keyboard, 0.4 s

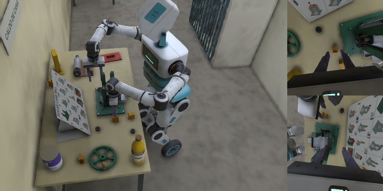R -263 1203 1246, 0 100 -1, -99 0 -16, 62. L -134 1348 1093, 1 100 0, -4 0 100, 48. Base. Camera 2251, 3 73 68, 100 -4 0

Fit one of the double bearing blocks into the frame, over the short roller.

L> f4
